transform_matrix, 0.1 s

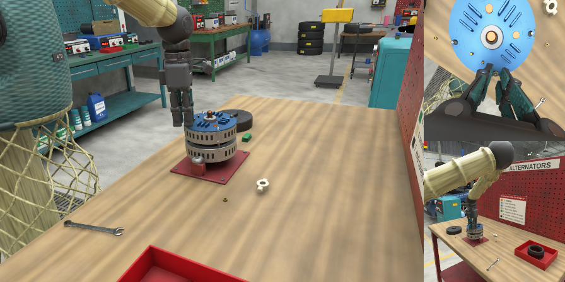R 650 -230 150, 1 0 -100, 2 -100 0, 17. Camera 802 -954 424, -10 90 -42, 100 9 -4
matrix: 1.000 0.021 0.008 0.650 0.021 -1.000 -0.004 -0.230 0.008 0.004 -1.000 0.150; gripper: 0.017

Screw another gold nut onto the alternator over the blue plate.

matrix: 0.889 0.457 0.005 0.651 0.457 -0.889 -0.007 -0.234 0.001 0.008 -1.000 0.148
